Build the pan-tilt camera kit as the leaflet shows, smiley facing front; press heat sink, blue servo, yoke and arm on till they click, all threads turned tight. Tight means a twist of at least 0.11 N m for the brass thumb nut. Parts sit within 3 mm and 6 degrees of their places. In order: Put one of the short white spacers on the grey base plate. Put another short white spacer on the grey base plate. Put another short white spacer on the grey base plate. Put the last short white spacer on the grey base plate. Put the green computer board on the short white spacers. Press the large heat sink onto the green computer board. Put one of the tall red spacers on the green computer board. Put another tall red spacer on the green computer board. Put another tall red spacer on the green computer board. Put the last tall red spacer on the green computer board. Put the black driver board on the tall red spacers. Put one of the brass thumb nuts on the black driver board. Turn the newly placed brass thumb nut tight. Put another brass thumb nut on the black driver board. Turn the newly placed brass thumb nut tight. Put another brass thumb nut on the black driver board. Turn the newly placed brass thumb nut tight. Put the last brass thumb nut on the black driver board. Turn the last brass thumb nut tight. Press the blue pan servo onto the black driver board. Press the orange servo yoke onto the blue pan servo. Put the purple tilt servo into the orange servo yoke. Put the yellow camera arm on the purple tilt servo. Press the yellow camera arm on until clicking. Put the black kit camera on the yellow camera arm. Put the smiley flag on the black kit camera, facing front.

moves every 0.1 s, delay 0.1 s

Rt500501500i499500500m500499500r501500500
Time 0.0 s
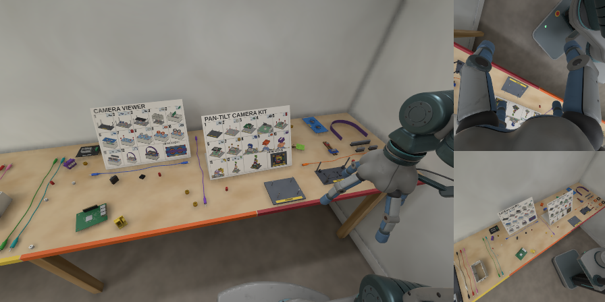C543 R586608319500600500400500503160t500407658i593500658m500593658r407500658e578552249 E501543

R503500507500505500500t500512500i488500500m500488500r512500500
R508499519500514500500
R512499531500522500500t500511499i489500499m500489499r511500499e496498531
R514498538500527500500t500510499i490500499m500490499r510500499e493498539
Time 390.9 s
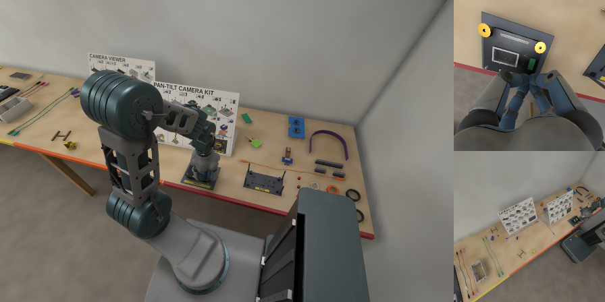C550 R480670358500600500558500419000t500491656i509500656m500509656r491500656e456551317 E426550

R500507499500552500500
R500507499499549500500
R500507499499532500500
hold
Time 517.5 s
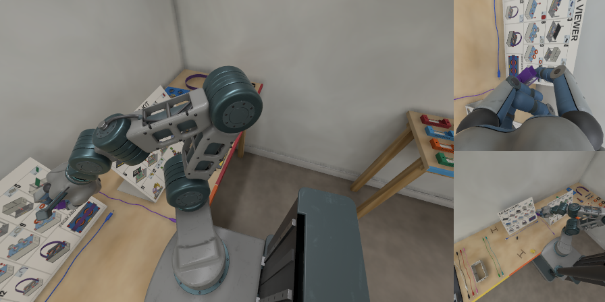C551 R393622315432573500457460581000t500520629i527500661m500481596r473500661e506555323 E426550

R531500547514491500500e527491463
R531500547514491500500e516487464
R532500548514491500500e508487468
R532499548514491500500e501491475
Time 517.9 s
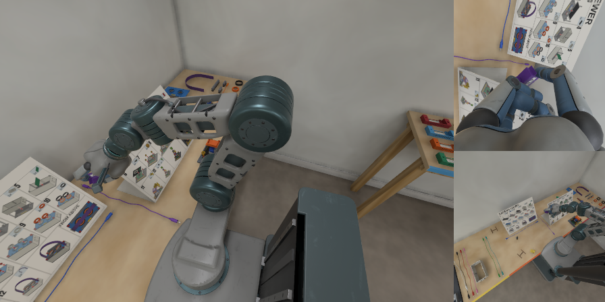C551 R406622335431572506448445565000t500520629i527500661m500481596r473500661e514550308 E426550

R531500549514491499500e497492483
R531500548514491499500
R531500548514491499500
R531500548514491499500
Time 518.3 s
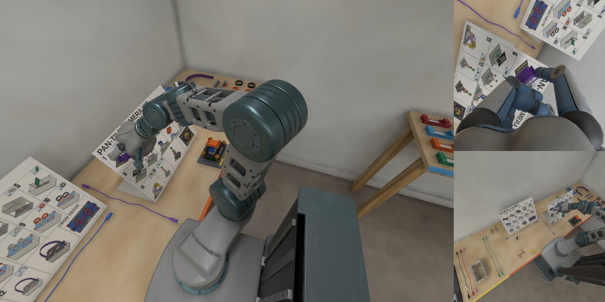C551 R419622355431571511440434545000t500520629i527500661m500481596r473500661e512548304 E426550

R530500546514492499500
R528500543513493499500
R525500538512493498500
R521500531510494498500
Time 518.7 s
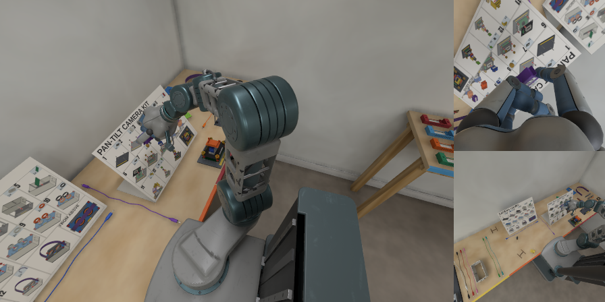C551 R431622373431570517434429525000t500520629i527500661m500481596r473500661e510548309 E426550

R514500521507496499500
R507500510
hold
hold
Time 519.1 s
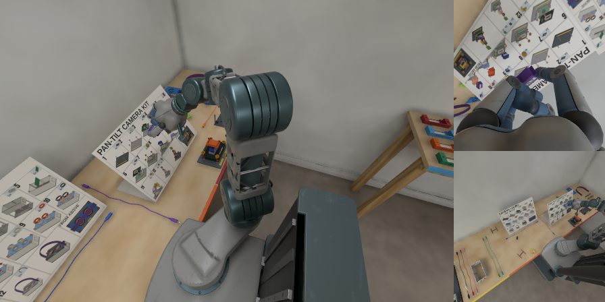C551 R435622379431570518433428518000t500520629i527500661m500481596r473500661e510548311 E426550

hold
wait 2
R499500500
R498500500
hold
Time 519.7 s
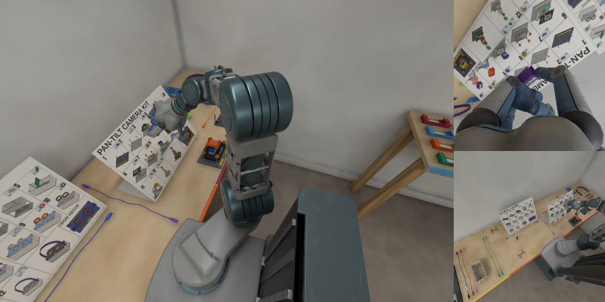C551 R435622379431570518433428518000t500520629i527500661m500481596r473500661e509548311 E426550

hold
hold
B500500501
B499500506
B497500513
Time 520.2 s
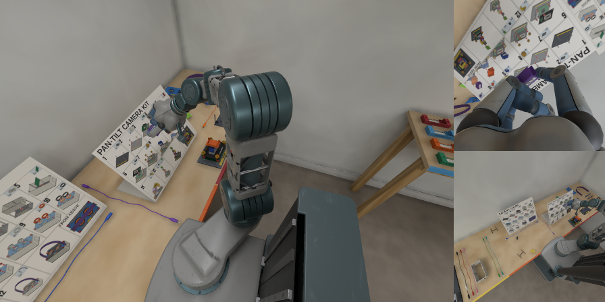C551 R435622379431570518433428518000t500520629i527500661m500481596r473500661e509548311 E426550

B495500521
B494500528
R500500499 B492500535
B491500541
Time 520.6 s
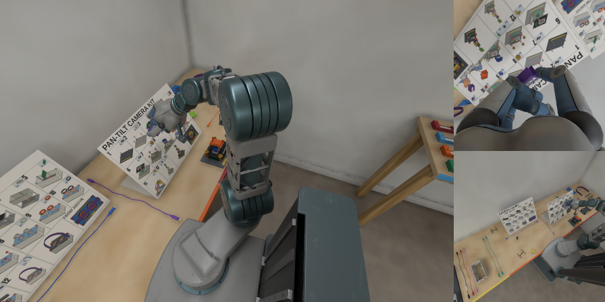C551 R435622379431570518433428518000t500520629i527500661m500481596r473500661e509548312 E426550

B490500547
R499500500 B488499552
B487499557
B486499562
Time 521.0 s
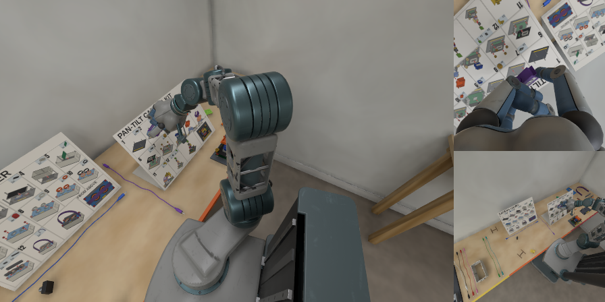C551 R435622378431570518433428518000t500520629i527500661m500481596r473500661e510548311 E426550

B485499566
B483499571
B483499574
B483499578
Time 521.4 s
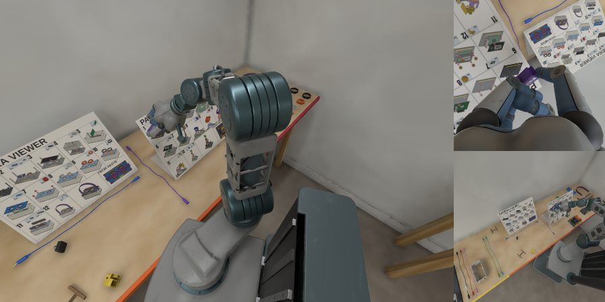C551 R434622378431570518433428518000t500520629i527500661m500481596r473500661e509548311 E426550

B482499580
B481498582
R500499499 B481498583
B481498583
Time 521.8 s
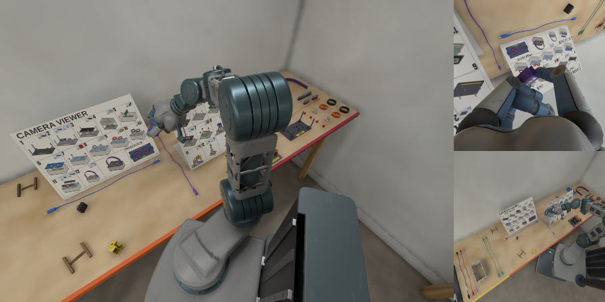C551 R434622378431570519433428518000t500520629i527500661m500481596r473500661e509548312 E426550

B481498581
B482498581
B482498580
B482498578
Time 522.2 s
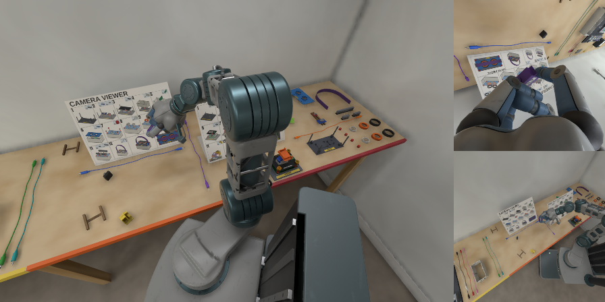C551 R434622378431570519433428518000t500520629i527500661m500481596r473500661e509548311 E426550

B483498575
B484498572
R500500501 B484498568
B485499564
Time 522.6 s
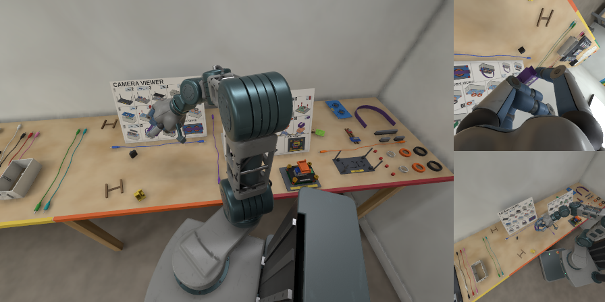C551 R434622378431570518433428518000t500520629i527500661m500481596r473500661e509548311 E426550

B486499559
R500500500 B488499555
B489499550
B490499544
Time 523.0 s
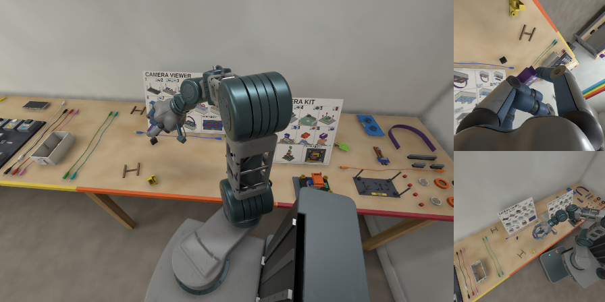C551 R434622378431570519433428518000t500520629i527500661m500481596r473500661e509548311 E426550

B492499538
B493499532
R500500501 B495499525
B496499518
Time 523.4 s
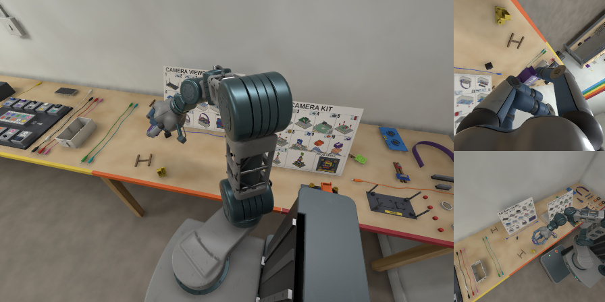C551 R434622378431570518433428518000t500520629i527500661m500481596r473500661e509548311 E426550

R501500501 B498499511
B499499505
B496499501
B490499500
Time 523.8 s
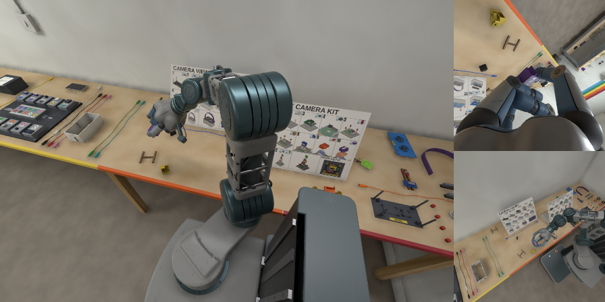C551 R435622379431570519433428518000t500520629i527500661m500481596r473500661e509548311 E426550

R501499499 B483499499
B477499496
B471500494
B464500493
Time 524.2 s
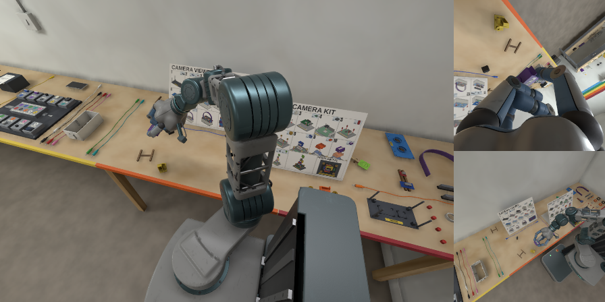C551 R435622379431570519433428518000t500520629i527500661m500481596r473500661e511548311 E426550

B458500494
B453500494
B449501493
B444501494
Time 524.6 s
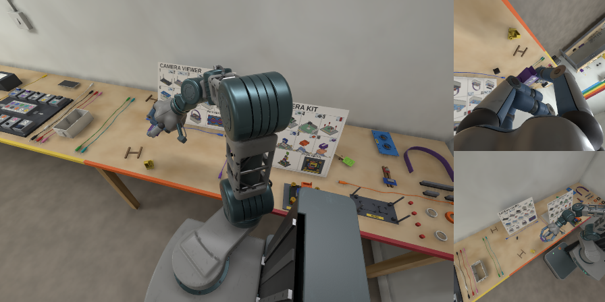C551 R435622379431570518433428518000t500520629i527500661m500481596r473500661e513548310 E426550

B440501496
B436501497
B434501497
B431501498
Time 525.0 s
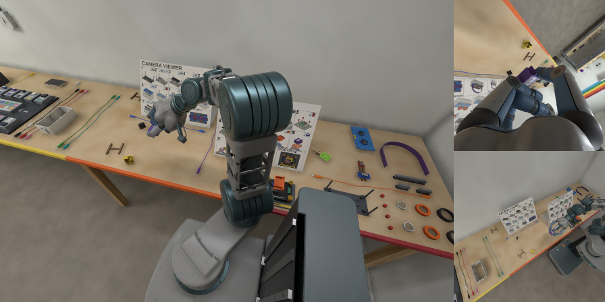C551 R435622379431570518433428518000t500520629i527500661m500481596r473500661e513548310 E426550

B430501498
B429501499
B428501500
B428501501
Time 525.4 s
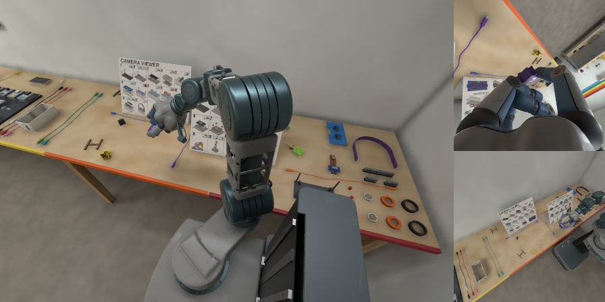C551 R435622379431570518433428518000t500520629i527500661m500481596r473500661e513548310 E426550

B429501501
B431501502
B433501502
B436501502
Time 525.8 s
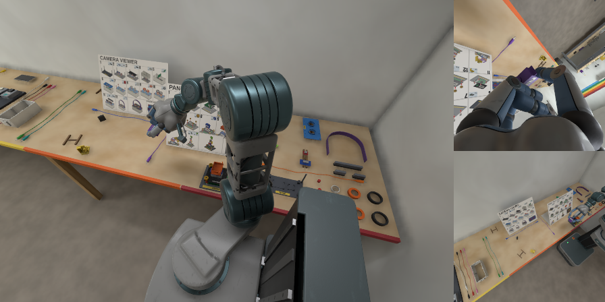C551 R435622379431570519433428518000t500520629i527500661m500481596r473500661e513548310 E426550

B439501502
B443500503
B447500503
B452500501
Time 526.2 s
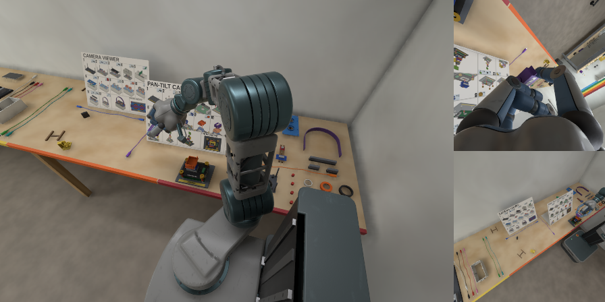C551 R434621379431569518433428518000t500520629i527500661m500481596r473500661e512548311 E426550

B457500500
B463500500
B469500500
B475500500
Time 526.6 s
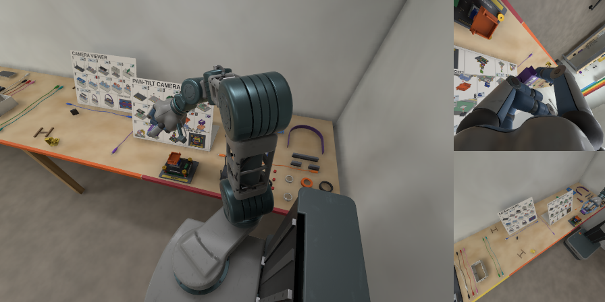C551 R434621379431569519433428518000t500520629i527500661m500481596r473500661e511548311 E426550

B482500500
B488500500
hold
hold
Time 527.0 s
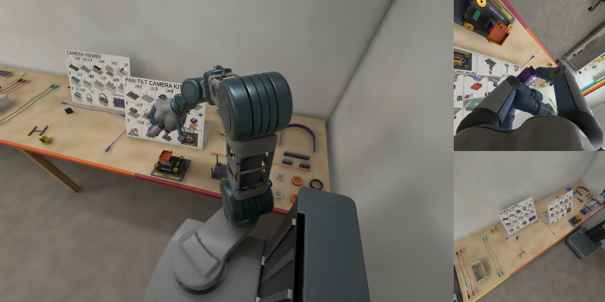C551 R435622379431569519433428518000t500520629i527500661m500481596r473500661e509548311 E426550

hold
hold
hold
R500512500
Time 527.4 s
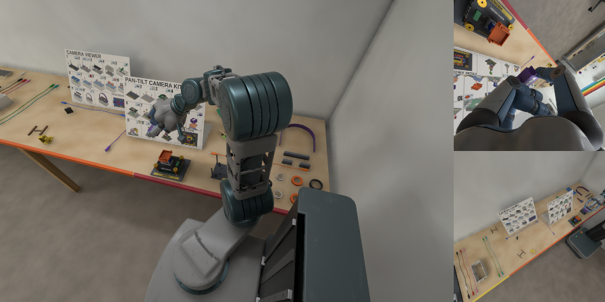C551 R435622379431570518433428518000t500520629i527500661m500481596r473500661e509548311 E426550

R500525500
R501538501
R501545501
R501546501
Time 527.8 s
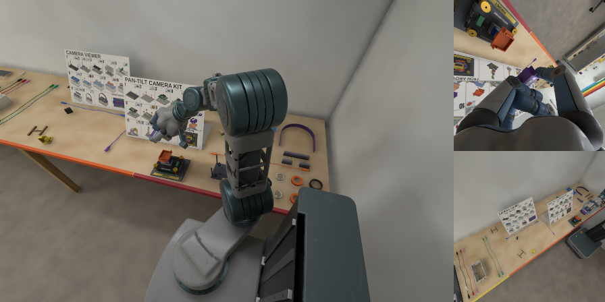C551 R435633379430570518433428518000t500520629i527500661m500481596r473500661e507549319 E426550

R501541501
R501532500
R501524500
R500514500
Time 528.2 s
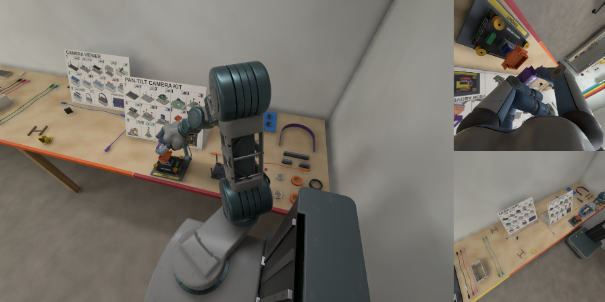C551 R435649379430569518433428518000t500520629i527500661m500481596r473500661e504552329 E426550

hold
hold
hold
hold
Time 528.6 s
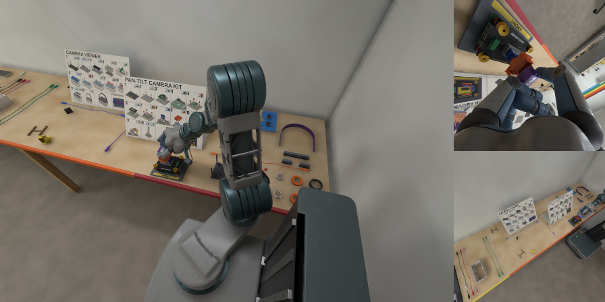C551 R435652379431570519433428518000t500520629i527500661m500481596r473500661e503552330 E426550

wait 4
R501499500
hold
hold
hold
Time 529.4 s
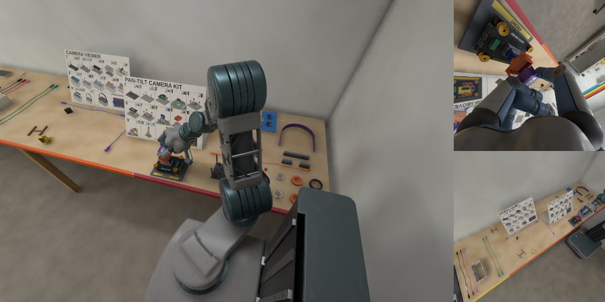C551 R435651379431570519433428518000t500520629i527500661m500481596r473500661e503552330 E426550

R499502501496499496500
R497503501492498491500
R496503501490498488500
R497502501491499489500
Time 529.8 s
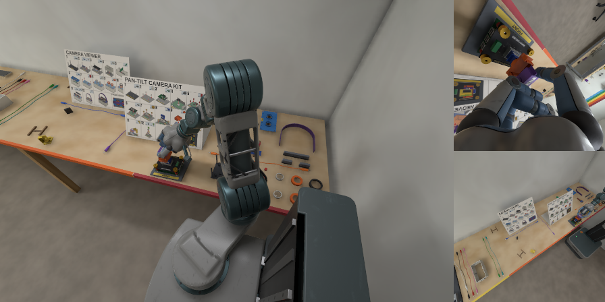C551 R435653379438578510425437523000t500521629i527500661m500481596r473500661e501552331 E426550

R498501500494500493500
R499501500498500497500
hold
hold
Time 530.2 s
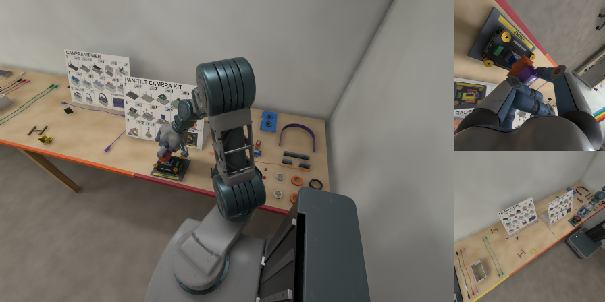C551 R434653379443582506422443526000t500521629i527500661m500481596r473500661e498552332 E426550

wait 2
R500501500
R500503500
R500504500
R500504500
R500504501
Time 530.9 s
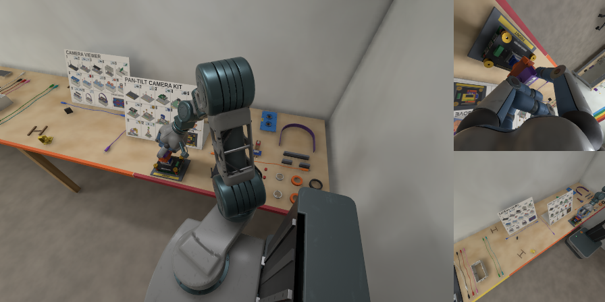C551 R434655379443582506422443526000t500521629i527500661m500481596r473500661e498552333 E426550

R500502503
R499501504502499499500
R498501501506499499500
R498503499509499500500
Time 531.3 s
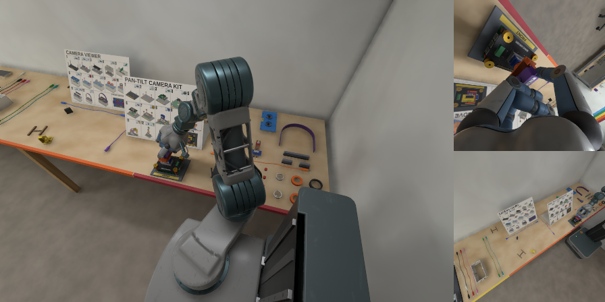C551 R434656380443582507421444524000t500521629i528500661m500481596r474500661e497552333 E426550

R500504498508499504500
R502505498505500507500
R503506499503500508500
R502505499502500508500
